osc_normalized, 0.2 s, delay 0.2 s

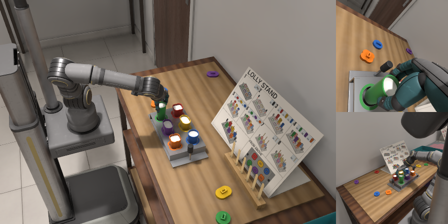R 380 -161 121, 0 2 -100, 71 70 1, 35, tips 13 14 104, 20 62 106, 5 62 105. Base. Camera 49 -1163 1046, 25 70 -67, 94 -34 0

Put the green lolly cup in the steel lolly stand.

[0.001, -0.006, -0.066, 0.000, 0.000, 0.000, 0.50, 0.000, 0.000, 0.000, 0.000, 0.000, 0.000, 0.000, 0.000, 0.000, 0.000, 0.000, 0.000]
